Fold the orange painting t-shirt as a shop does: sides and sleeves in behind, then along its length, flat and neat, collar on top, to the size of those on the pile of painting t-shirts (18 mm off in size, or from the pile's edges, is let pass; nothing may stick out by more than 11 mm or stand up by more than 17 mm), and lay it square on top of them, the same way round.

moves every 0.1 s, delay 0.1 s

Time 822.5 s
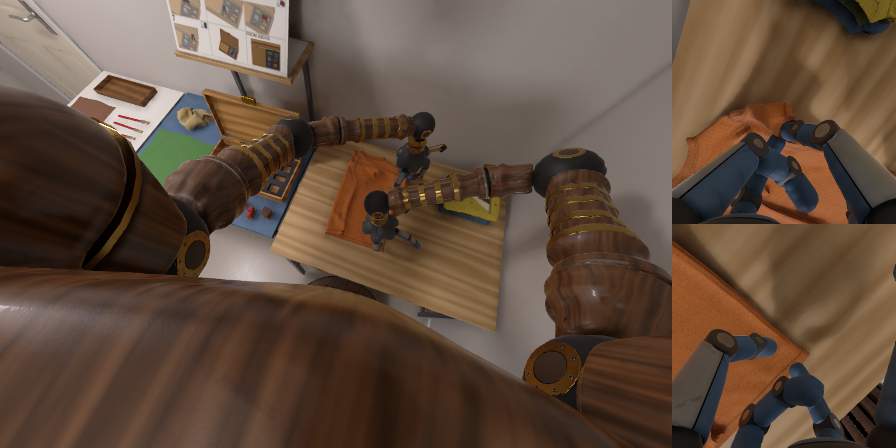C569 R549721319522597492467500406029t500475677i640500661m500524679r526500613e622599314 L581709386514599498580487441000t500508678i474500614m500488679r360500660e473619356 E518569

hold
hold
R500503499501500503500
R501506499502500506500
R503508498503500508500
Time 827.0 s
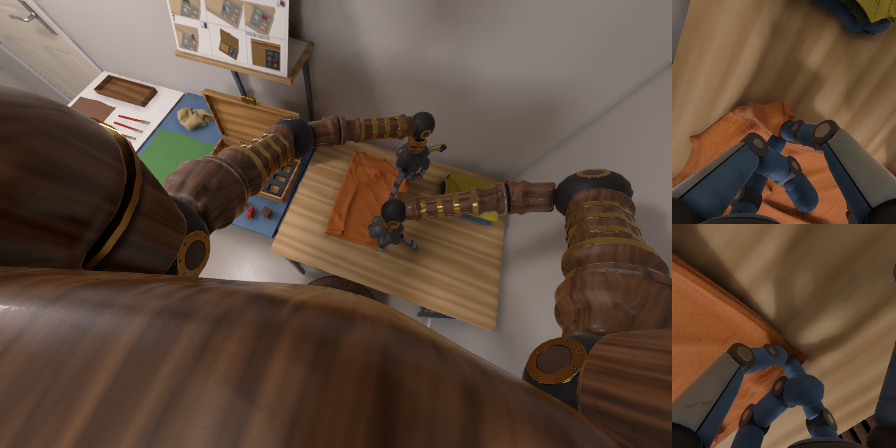C569 R551728319506600498467500406000t500492677i640500661m500511679r526500613e632602304 L580709387514599498580487441000t500508678i474500614m500489679r360500660e472619356 E518569

R498495499500500497500 L494496501500498499500
R498495499499500496500 L495496500500498499500
R498494500499500496500 L495496500500498499500
R498494500499500496500 L495496501e497497503
R497495500498500496500 L493495502499497499500
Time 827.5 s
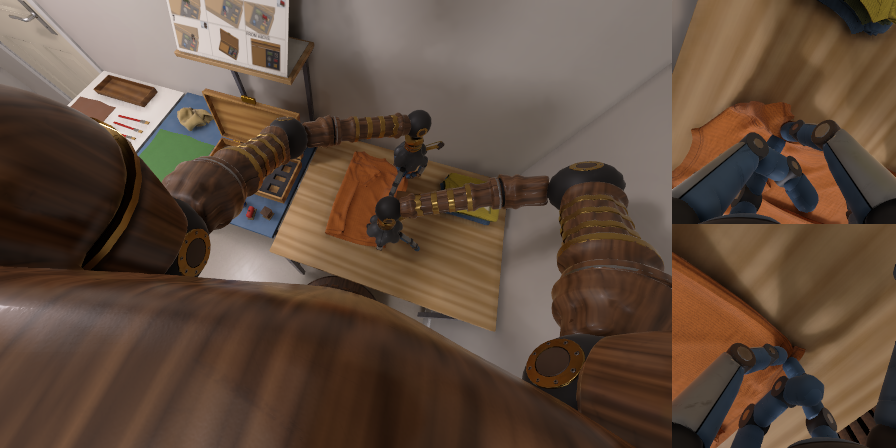C569 R550725319512599497467501406000t500492677i640500661m500511679r526500613e629601307 L578707387516599499582486444000t500508678i474500614m500489679r360500660e468620357 E518569

R497494500498500495500 L487491503499495497500
R496494501499500495500 L481490504499493496500
R495494500499500495500 L478491506499492496500
R496494501498500495500 L478492506499492496500e476505499
R496494501498500495500 L478494506499492497500e476504498
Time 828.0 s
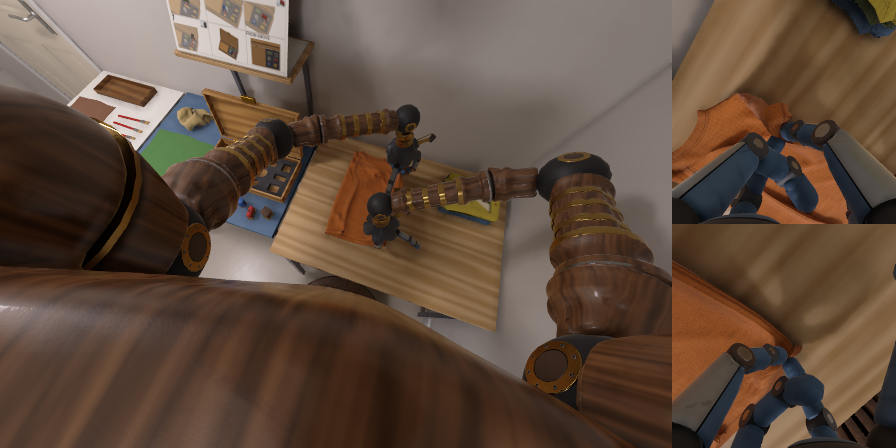C569 R549722319520598494467501406000t500492677i640500661m500511679r526500613e623600312 L571703390521598499586481453000t500508678i474500614m500488679r360500660e457622357 E518569

R495495501498500494500 L478496506498492497500e477507496
R495496501498500494500 L478498506498493496500e477509494
R495496501498500494500 L478499506499492496500e477509493
R495496501498500494500 L478501505499492497500e479509492
R494497501499500494500 L479502505499492497500e480509491
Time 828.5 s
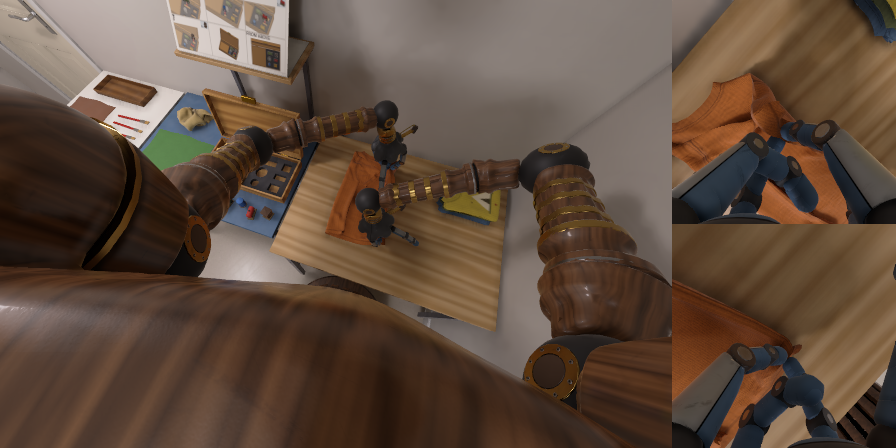C569 R548719320530595490467501406000t500492677i640500661m500511679r526500613e615600318 L559701393528596501591473468000t500508678i474500614m500488679r360500660e442626354 E518569

R494497501499500494500 L480504506499493497500
R494498501498500494500 L482505505499493497500
R495499501498500495500 L483506504499492497500
R495499501498500495500 L484508503499492496500
R495499501498500494500 L485508504500493496500e487509489
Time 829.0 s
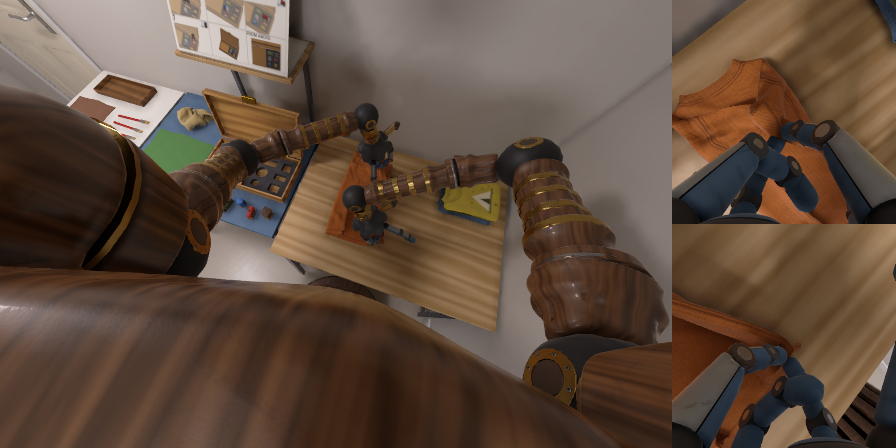C569 R545718321540591487467501406000t500492677i640500661m500511679r526500613e605601322 L549704397534594503593467482000t500508678i474500614m500489679r360500660e432632348 E518569

R495500500498500494500 L487509503500493497500
R496501500499500495500 L488509503499493497500
R496501501499500495500 L490510501499494497500
R496501500498499495500 L492510501500494498500
R497502500499500495500 L493510501500494498500
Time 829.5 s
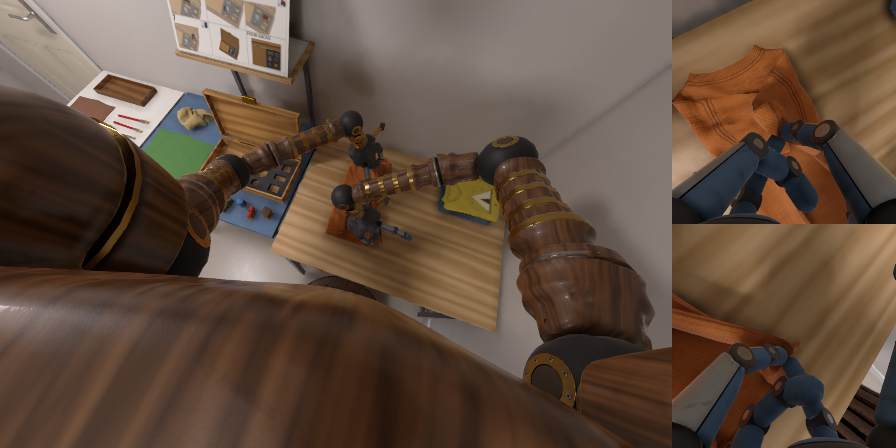C569 R543718322550585484467501406000t500492677i640500661m500511679r526500613e595603325 L542709399540592507592461495000t500508678i474500614m500489679r360500660e425639340 E518569

R498502500499500495500 L494510501499494498500
R498502500499500496500 L495509500499494497500
R498502500499500496500 L497509499500495497500e498506493
R499502499499500496500 L497508499500496498500
R499502499499500496500 L498508500500496498500
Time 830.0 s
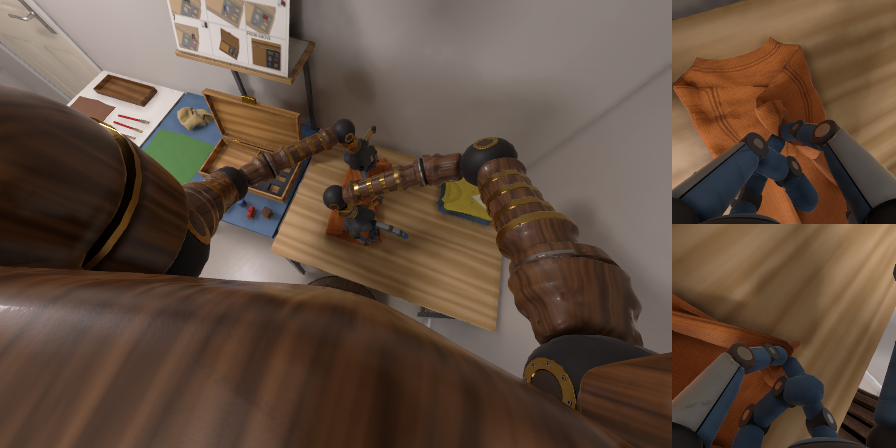C569 R541719323557580481467501406000t500492677i640500661m500511679r526500613e587605326 L539715400543590510590456505000t500508678i474500614m500489679r360500660e422643334 E518569

R500502500499500497500 L499507499500496498500
R500502500499500497500 L500506499500496499500
R500502499499500497500 L500505499500497499500
R500501499499500497500 L500503499500498499500
R500501499 L500500499m500506497
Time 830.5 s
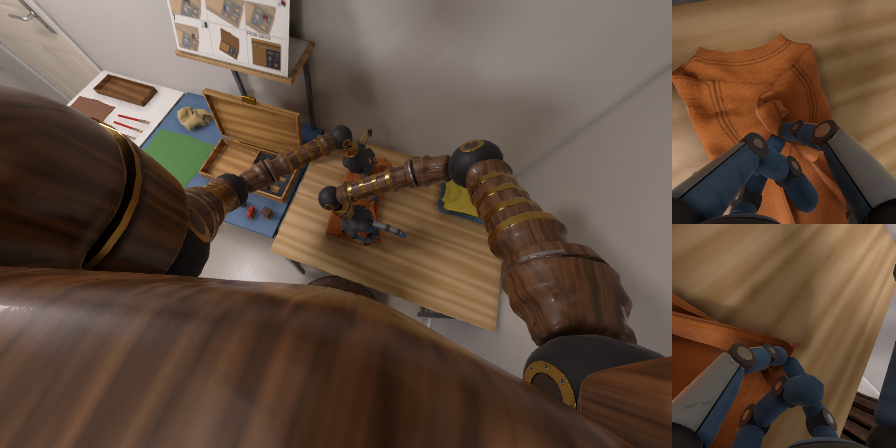C569 R541721323562576479467501406000t500492677i640500661m500511679r526500613e582608326 L538719401545588512588453512000t500508678i474500614m500489679r360500660e423647330 E518569

hold
hold
hold
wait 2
R501499498 L501499498
R502499498 L502499498
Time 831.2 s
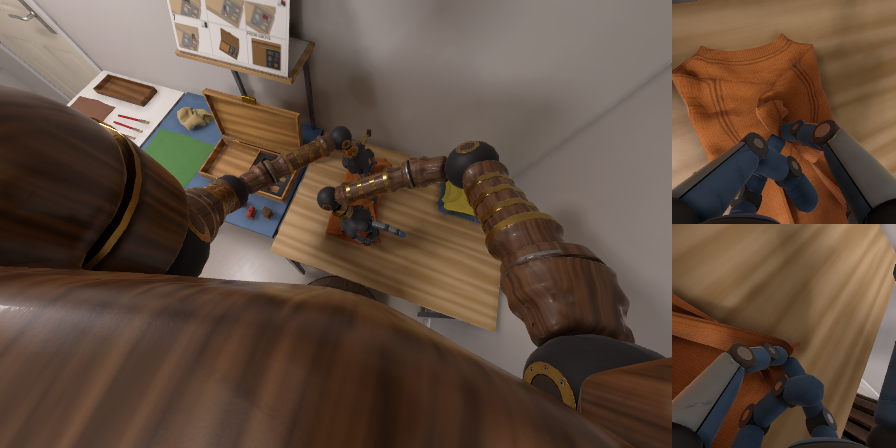C569 R541721323563575479467501406000t500492677i640500661m500511679r526500613e580608326 L538719401546588513587453512000t500508678i474500614m500489679r360500660e423647329 E518569

hold
hold
hold
R498500500500500499500 L499501499500500499500
R497500500499500498500 L499502499500500498500
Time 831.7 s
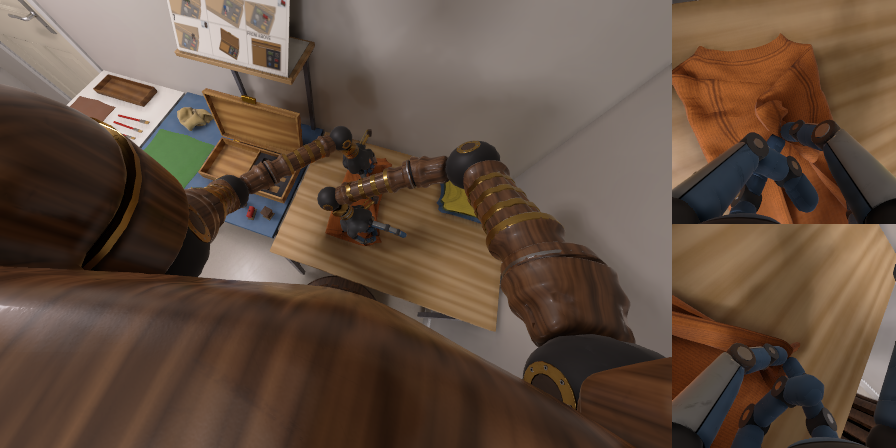C569 R541721323563574479467501406000t500492677i640500661m500511679r526500613e581608326 L538719400546588513587453512000t500508678i474500614m500489679r360500660e423647329 E518569

R496500500499500498500 L499503498501500498500
R495500500500500497500 L499504498501500497500
R495500500500500497500 L499504498501500497500
R495501500499500498500 L498504499501500497500
R496501500499500498500 L499503498501500497500
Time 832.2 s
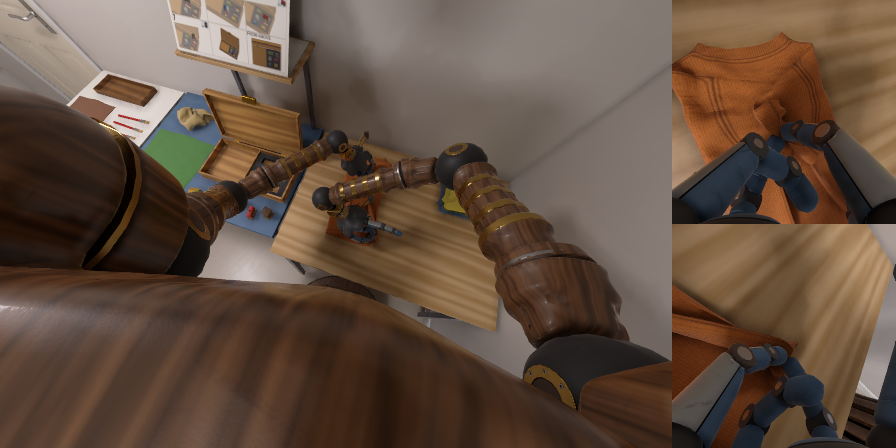C569 R539721324567571478467502406000t500492677i640500661m500511679r526500613e575610326 L538722400550585514585448512000t500508678i474500614m500489679r360500660e422649326 E518569

R497500500e487500502 L499503498501500498500
R498499500500499499500e493499501
R500499499e497500500
R501500498
hold
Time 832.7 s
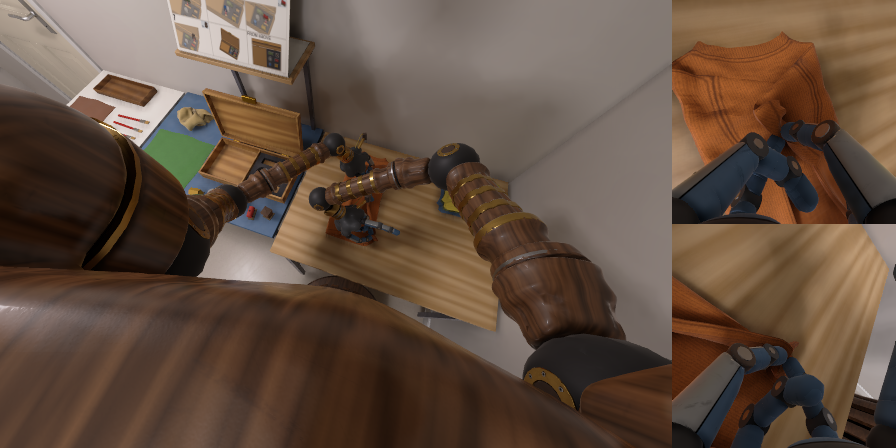C569 R538722324569569478468501405000t500492677i640500661m500511679r526500613e571610327 L537723400552584515583446511000t500508678i474500614m500489679r360500660e421651323 E518569

hold
Rt500490502m500505501
hold
Rt500490502m500505501
Rt500490502m500505501
Rt500492501m500505501
